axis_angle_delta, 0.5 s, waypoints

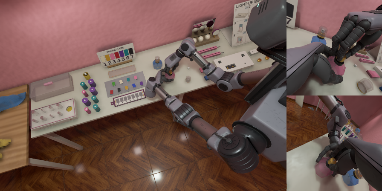R 568 -100 88, 3 10 -99, 31 94 10, 17, tips 14 31 124, 22 63 125, 5 63 125, -11 40 61, -27 38 55. L 570 -99 37, -41 -78 -47, -89 46 0, 61, tips 15 -8 124, 24 -85 126, 5 -84 125, -12 -43 55, -28 -40 51. Base. Camera 164 462 1148, 36 -26 -90, -72 -69 -9

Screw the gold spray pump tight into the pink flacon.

right position: 0.0 0.1 0.1; rotation: 0.01 -0.01 -1.00 22.3; gripper: 2.0; thumb: 0.0 -0.1 0.0; index: 0.0 0.1 0.0; middle: 0.0 0.1 0.0; ring: 0.0 0.0 0.1; little: 0.0 0.0 0.1
left position: 0.0 0.0 0.0; rotation: 0.58 0.34 0.74 0.1; gripper: 4.6; thumb: 0.2 -2.3 -0.3; index: 0.0 1.0 0.0; middle: -0.1 1.2 -0.3; ring: 0.0 0.0 0.0; little: 0.0 0.0 0.0
base: 0.0 0.0 0.0
